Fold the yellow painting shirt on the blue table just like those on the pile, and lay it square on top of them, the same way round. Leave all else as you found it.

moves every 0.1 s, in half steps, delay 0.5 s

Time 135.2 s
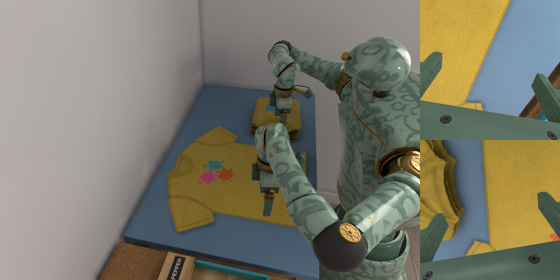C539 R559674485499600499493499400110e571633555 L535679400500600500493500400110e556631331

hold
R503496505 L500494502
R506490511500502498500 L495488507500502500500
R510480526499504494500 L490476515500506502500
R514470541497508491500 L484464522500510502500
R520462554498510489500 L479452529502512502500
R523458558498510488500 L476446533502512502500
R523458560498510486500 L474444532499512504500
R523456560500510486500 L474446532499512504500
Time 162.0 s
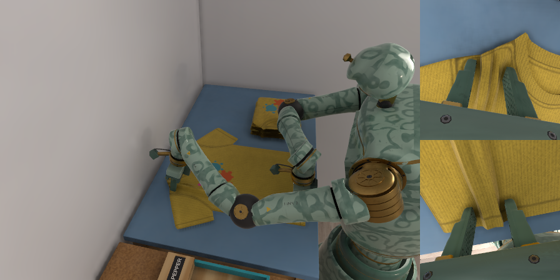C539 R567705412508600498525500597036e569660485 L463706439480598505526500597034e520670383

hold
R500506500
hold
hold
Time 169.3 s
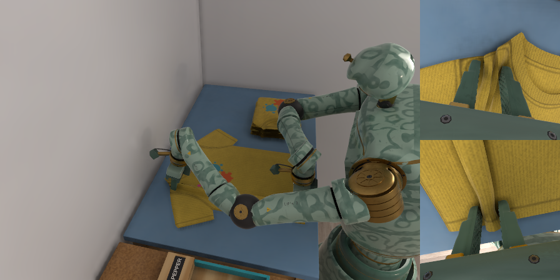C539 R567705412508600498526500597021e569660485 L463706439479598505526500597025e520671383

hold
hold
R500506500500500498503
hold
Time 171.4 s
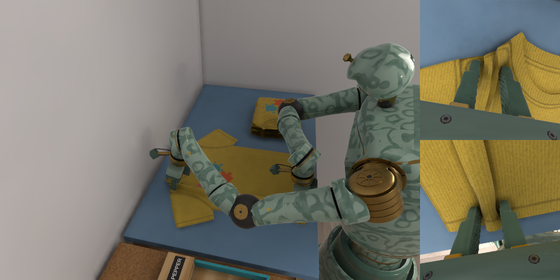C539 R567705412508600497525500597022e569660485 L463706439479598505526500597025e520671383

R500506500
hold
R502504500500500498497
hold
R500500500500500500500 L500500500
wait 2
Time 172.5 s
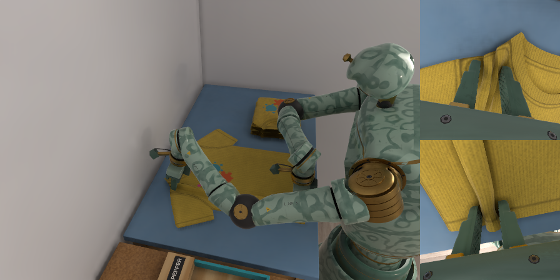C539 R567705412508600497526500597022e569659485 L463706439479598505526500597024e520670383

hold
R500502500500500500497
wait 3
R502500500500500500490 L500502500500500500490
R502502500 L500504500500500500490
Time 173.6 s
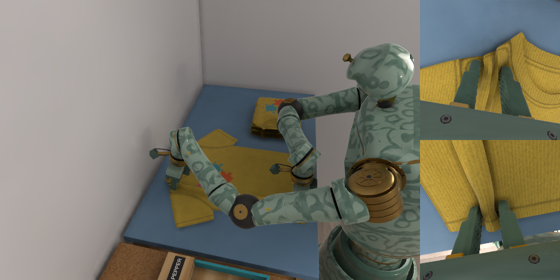C539 R566705412508600497526500597022e569659485 L463706439479598505526500597024e520670383

R500504500 L500506500
L500506500500500500497
hold
L500504500500500500503
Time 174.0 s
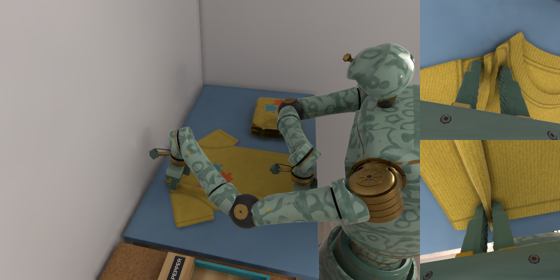C539 R566705412508600497526501597008e569659485 L463706439479598505526500597015e520670383

R500504500500500500494 L500504500500500500495
R500504500500500500494 L500506500500500500495
hold
hold
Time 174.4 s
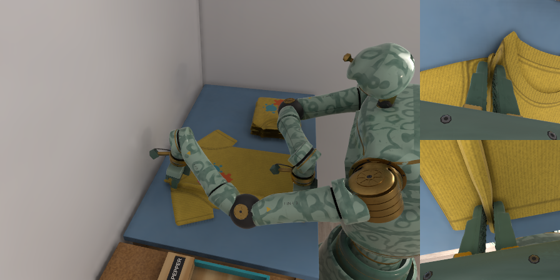C539 R566705412507600498526501597011e569659485 L463706439479598505526500597008e520670383

L500504498
hold
R500504500500500500490 L500506500500500500490
hold
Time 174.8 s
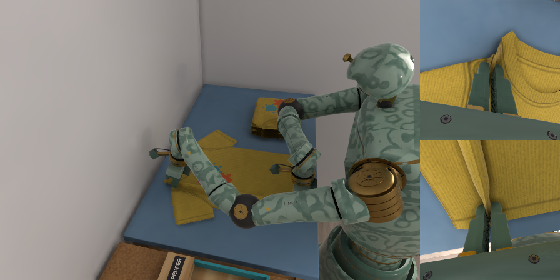C539 R566705412507600497526501597004e569659485 L463706439479598505526500597005e520670383

hold
L500504500
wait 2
R500502500500498498500 L502500500
R500498502501498496500 L502494500500498498500
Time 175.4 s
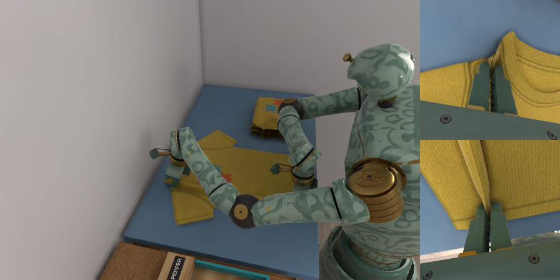C539 R566705412507600497526501597004e569659485 L463706439479598505526500597005e520671383

R499488504 L502486500
R501478504 L502476502
R503470507502498500500 L502468502
R502462511 L501460504502498498500
R504454513502498498500 L501452504504496499500
R503448517504496499500 L501448504504496499500
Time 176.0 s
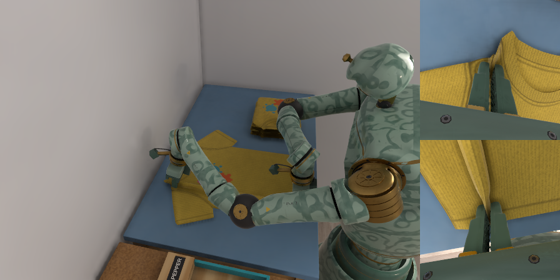C539 R566705412509600498525500597004e569659485 L463705439480598505525500597005e520670383

R505444521506494499500 L499442504504496499500
R504442523506494499500 L499442504504494499500
R503442529507494497500 L500442502506492499500
R503442533509492497500 L498442502508492499500
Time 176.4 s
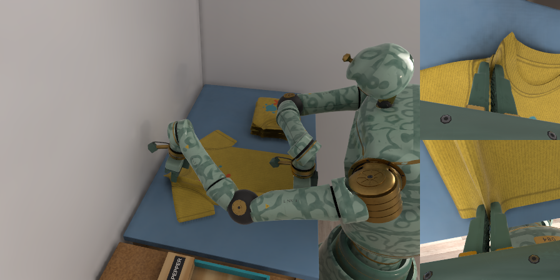C539 R566697414509600499524499597004e568655486 L463698440480598506524499597005e519667384

R502442537511490498500 L494440501511490498500
R501444541512488498500 L494442499512488498500
R499446542514488498500e510442514 L494444497512488498500
R497446542514486498500 L493446495512488498500
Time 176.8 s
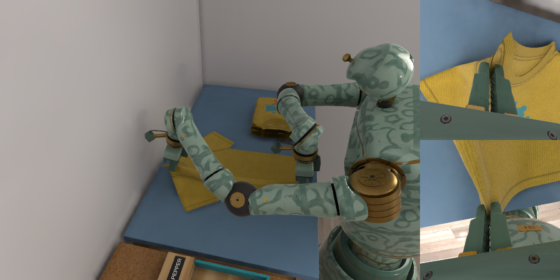C539 R567685419509600503520495598004e567645488 L463685441481598509520495598005e517661385

R495448542514486498500 L493446491514486498500
R496448540514486498500 L492448487514486500500
R494450539512486498500 L492448485512486500500
R493450541512484500500 L493450483512484500500
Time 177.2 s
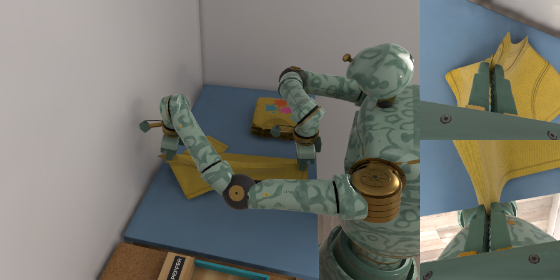C539 R567674426510599510513488598004e568632492 L462674441481597514513488598005e515653385

R491452543514482500500 L493450481514482500500
R489452543514482500500 L493450479514482500500
R485452544514482502500 L494452477514482502500
R484454546514480502500 L494454475514480502500
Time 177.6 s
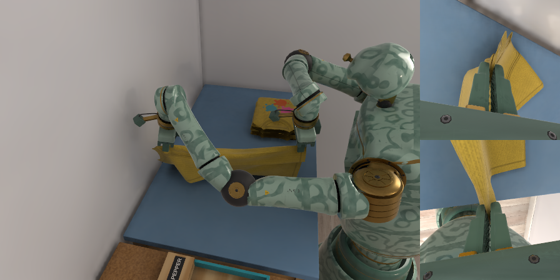C539 R566662436510597521503478598004e572618495 L460663439480595522503478598005e514648383

R483456544514480502500 L494456475512480502500
R481460542514482502500 L496460473512480502500
R482466538512484502500 L498466475512482502500
R485472532510484504500 L498470477510486502500
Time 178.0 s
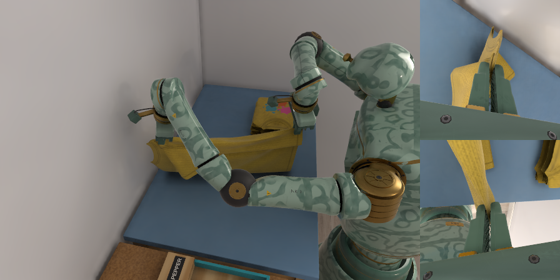C539 R563650446505594533489468594004e579604498 L458650434476593529489467594004e513643379

R486478524508486503500 L499476484508488503500
R489482518506490501500 L500482488506490503500
R494488513504494501500 L500488490504494501500
R497492508504496503500 L499492492502496500500
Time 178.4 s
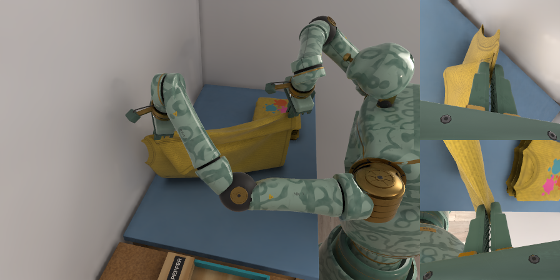C539 R559641456499591542477459588004e587592499 L457641428469589534476458588004e513640373

hold
hold
L502498500
hold
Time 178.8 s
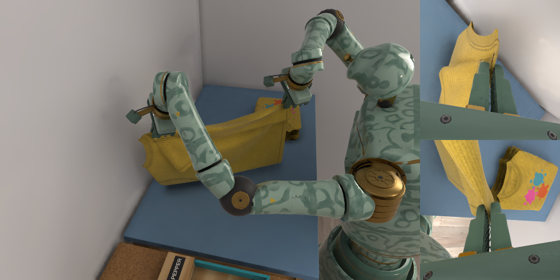C539 R556637461493588546470454584004e592587500 L456637425465587536470454583004e513639369

hold
hold
hold
hold
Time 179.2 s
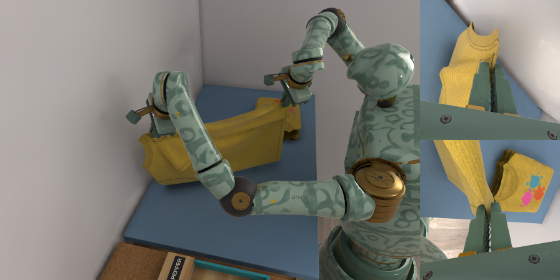C539 R556636462492588547469453583004e593586500 L456636424465586536469453583004e513639368

hold
hold
hold
hold
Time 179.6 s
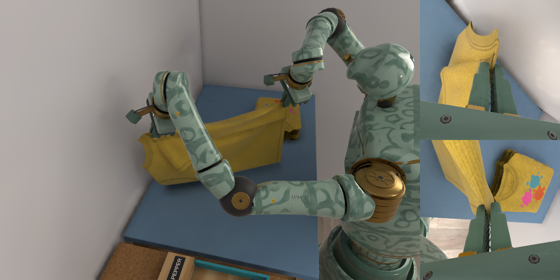C539 R556636462492588547469453583004e593586500 L456636424465586536469453583004e513639368

R499494504502498500500 L501492496502498500500
R497488508502494500500 L499486494504494501500
R492482515504492501500 L498482488504492503500e500500498
R484480522506490503500 L499480484506490503500
R473476528510484504500e513492508 L497476479508484503500
R466472535511480506500e515492508 L494470475509480506500
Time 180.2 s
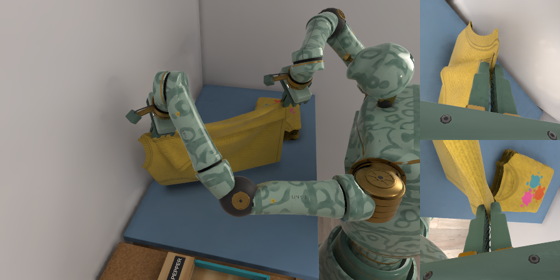C539 R555636462492588547469453583004e593587500 L456636424465586536469453583004e513639368

R459470540511480506500 L494468473511480506500
R453468543511478506500 L494468473513478506500
R449468542511476508500 L493468470511476506500
R447470542511476510500 L494470473511478508500
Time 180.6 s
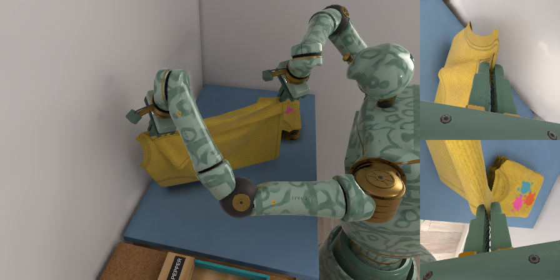C539 R552632466488586549464450579004e596584501 L455632422461584536464450579004e513638367

R443474541511478508500 L494472477509478508500
R441476541509478508500 L491476478509478508500
R437480538509478509500 L493478481509478508500
R437480536509478509500 L493480481509478508500
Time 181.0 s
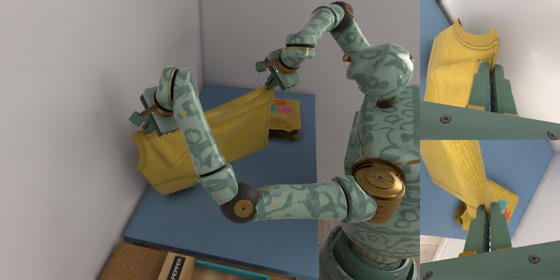C539 R542626475476581553454442568004e599583503 L454626415451579536455442567004e513637363

R435480536507478509500 L493480483507478507500
R431484537507478509500 L492482487507478507500
R427486539507478509500 L489484490507480507500
R427486537505478509500 L489484492507480507500
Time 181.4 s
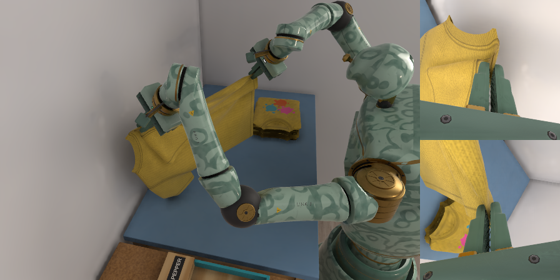C539 R530620484462576553448435555004e600583506 L452620410441574532448434555004e514636359

R430488533505480509500 L491486494505480507500
R434490530505482507500 L490488498503482507500
R446492524503484507500 L492492499503486507500
R457496515503488507500 L494494499503490505500
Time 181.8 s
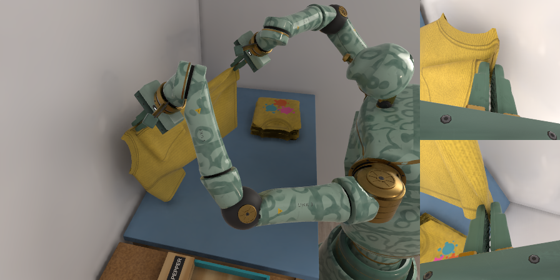C539 R515616492450570550444429543004e598587510 L450616407432569526444429542004e514636358

R472496510501492504500 L496496499502492502500
R483498505502494502500 L498496500502494502500
R493498503
hold
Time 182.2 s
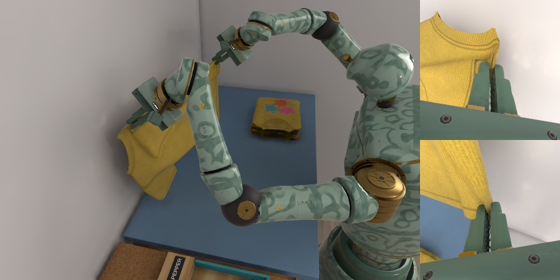C539 R500614500440566545442425532004e594592512 L447614406426565518442425532004e514635359

hold
hold
hold
hold
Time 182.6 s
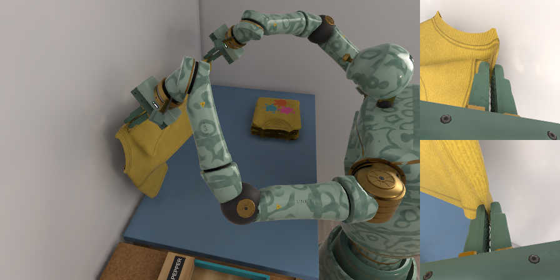C539 R494614502436564542442423528004e591595512 L446613406424563515442423528004e514635360

hold
B498500503
B492500515
B484501533
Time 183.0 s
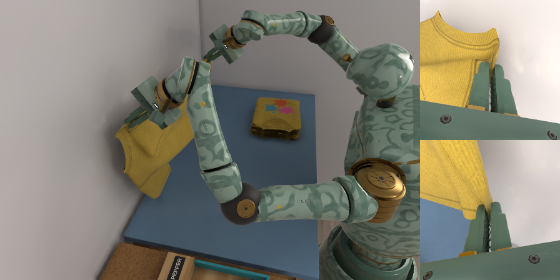C539 R494614502436564542442423528004e591596512 L446613406424563515442423528004e514635360

B476501548
B473501554
B474500552
B479500541
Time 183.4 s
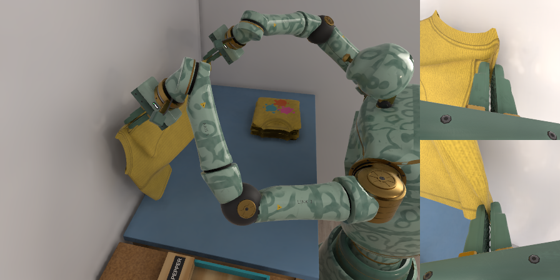C539 R493614501435564541442423528004e591596512 L447614405424563514442423528004e514635360

B488500523
hold
hold
hold
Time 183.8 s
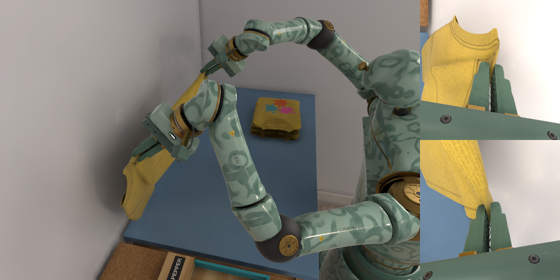C539 R492613472430564532439423519004e586596500 L459613370422563503439423519004e530635339

hold
R505496497500500500500 L505496497500500500500
hold
L500500500
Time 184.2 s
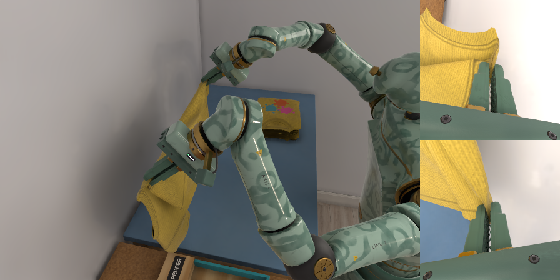C539 R492613461428564528438423515004e585596492 L466613357422563498438423515004e542635327

hold
hold
hold
hold
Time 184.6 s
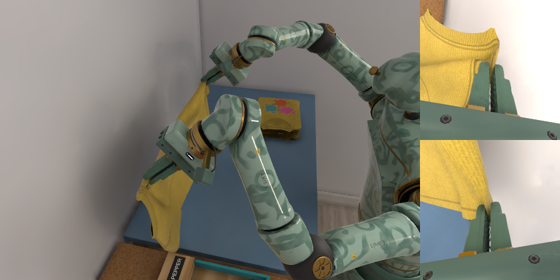C539 R492614462428564528438423516004e585596492 L466613358422563498438423516004e541635328

hold
hold
hold
hold
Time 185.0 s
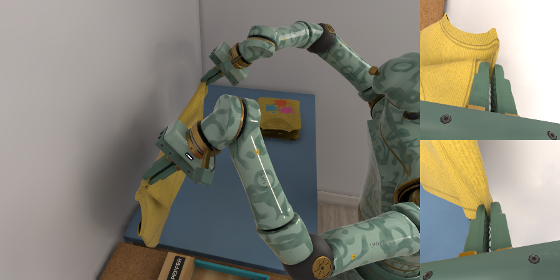C539 R492614462428564528438423516004e585596492 L466614358422563498438423516004e541635328

hold
hold
hold
hold
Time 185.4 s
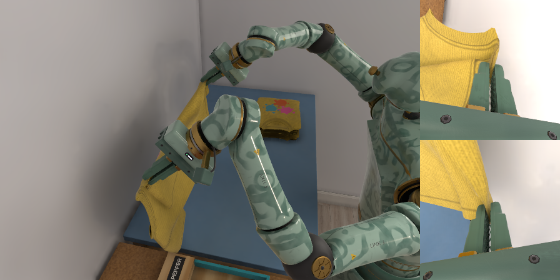C539 R492614462428564528438423516004e585596492 L466614358422563498438423516004e541635328

hold
hold
hold
hold
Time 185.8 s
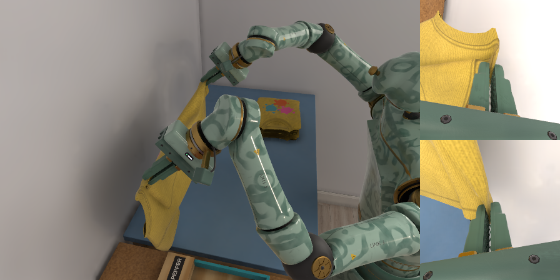C539 R492614462428564528438423516004e585596492 L466614358422563498438423516004e541635328

hold
hold
hold
hold
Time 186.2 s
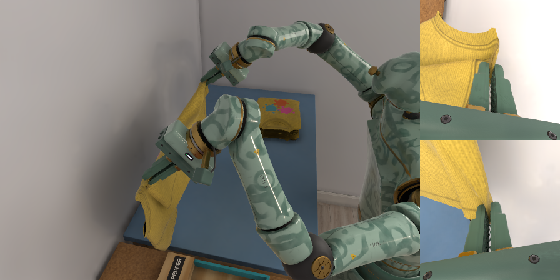C539 R492614462428564528438423516004e585596492 L466614358422563498438423516004e541635328

hold
hold
hold
hold
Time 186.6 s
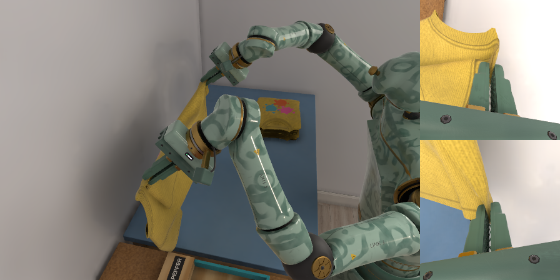C539 R492614462428564528438423516004e585596492 L466614358422563498438423516004e541635328

hold
hold
hold
hold
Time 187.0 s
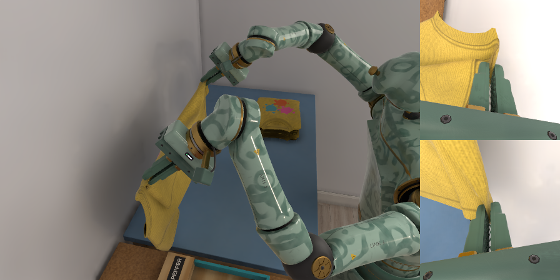C539 R492614462428564528438423516004e585596492 L466614358422563498438423516004e541635328

hold
L502498500
R499498504 L502498502
R497498508500498500500 L499496506
R494498513 L496496513
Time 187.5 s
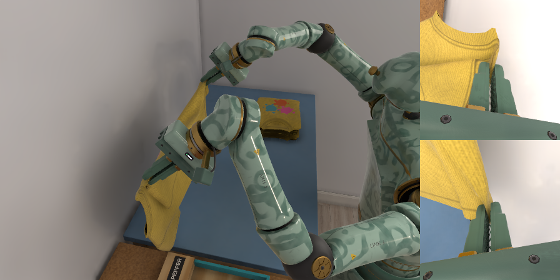C539 R492614462428564528438423516004e585596492 L466614358422563498438423516004e541635328

R493496521 L493498521
R490496527 L490498527
R487498532 L487496532
R483498540 L484496538
R483496544 L483496542
R483496544 L483496544
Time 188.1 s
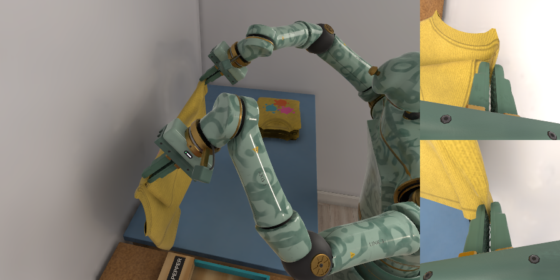C539 R491614463428564527437424515004e585596493 L465613360422563498438424516004e541634329

R485498542 L485498542
R485498542 L485498542
R485498542 L485498544
R485498542 L487496544
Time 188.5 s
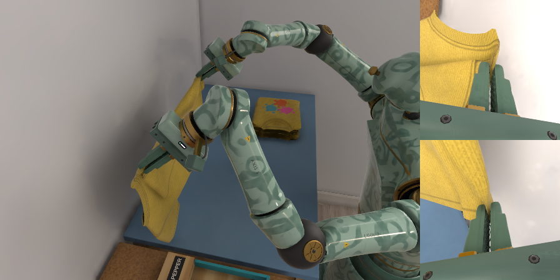C539 R488613470428564527437424515004e584598495 L462613367423563498437424516004e539632335

R485498542 L487496544
R487498544 L487498544
R487498544 L487498544
R489500545 L489498543
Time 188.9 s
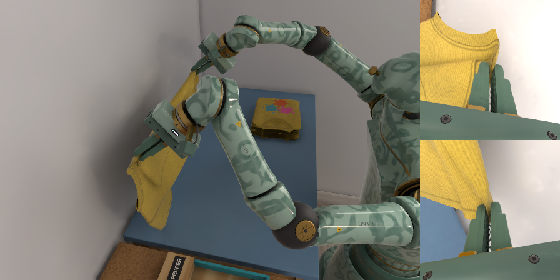C539 R484613480428564527437424515004e584600498 L457613376422563498437424516004e538630343

R489500543 L489500543
R491500541 L491500541
R492500537500500502500 L492500537
R493500531 L493500529
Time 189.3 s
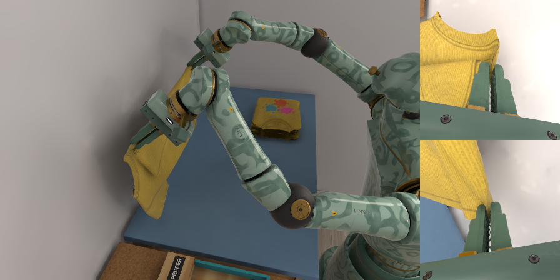C539 R480613490428564527437424515004e583602499 L454613386423563498437424516004e538626352

R496500524 L496500524
R498498514 L499500516
R499498508 L500498510
hold
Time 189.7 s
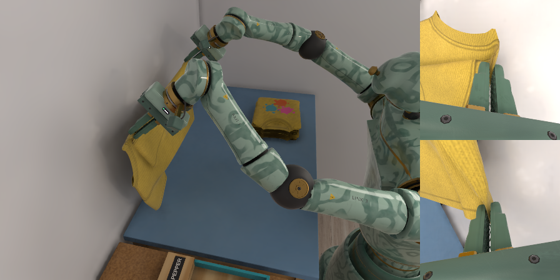C539 R477614499428564527437424515004e582604500 L451614396423563498437424516004e539622361

R502498500
hold
hold
hold
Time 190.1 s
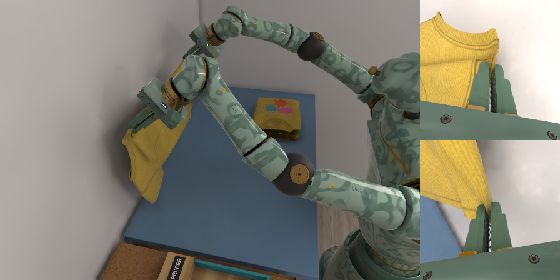C539 R476614505428564527438423516004e582606501 L449614401422563498438424516004e541620367

hold
hold
R502498498
hold
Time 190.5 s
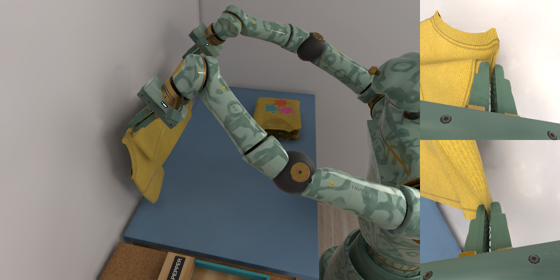C539 R475614506428564527438423516004e582606501 L449614402422563498438423516004e541619368

hold
hold
hold
hold
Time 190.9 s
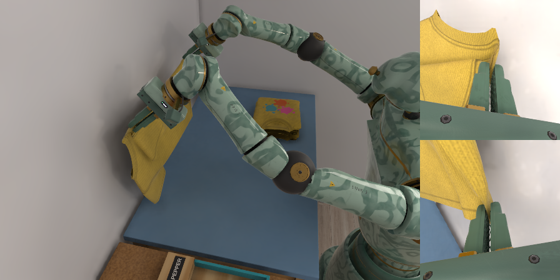C539 R475614506428564527438423516004e582606501 L449614402422563498438424516004e541619368

hold
R504500499500500498500 L504500499
R506502499 L507504497
R512506498500500498500 L511508496500498498500
R519512497500500498500 L517514497
R525518496499500496500 L523518494501500496500
R528524492499500494500 L528524490499500494500
